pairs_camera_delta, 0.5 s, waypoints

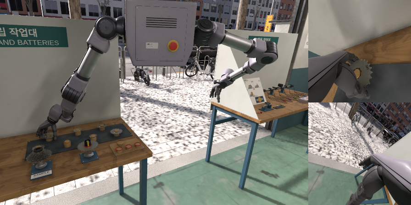R 456 -30 1402, -3 94 33, -14 -33 93, 96, tips 15 -12 123, 26 105 124, 5 106 125, -16 106 122, -40 102 103. L -688 227 1241, -3 97 23, 92 12 -38, 88, tips 15 -4 126, 26 -109 121, 5 -104 125, -16 -102 122, -39 -100 104. Base. Camera 666, 3 -94 -33

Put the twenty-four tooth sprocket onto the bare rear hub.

R: position x=+0 y=+0 z=+0 | L: position x=+28 y=-71 z=-38 rotation rx=+0.6 ry=-4.5 rz=-1.7 grip=-15 thumb thumb_x=+1 thumb_y=-19 thumb_z=+0 index index_x=+0 index_y=+8 index_z=+3 middle middle_x=+0 middle_y=+8 middle_z=+1 ring ring_x=+0 ring_y=+2 ring_z=+1 little little_x=+0 little_y=+0 little_z=+0 | base forward=+0 left=+0 turn_left=+0.0
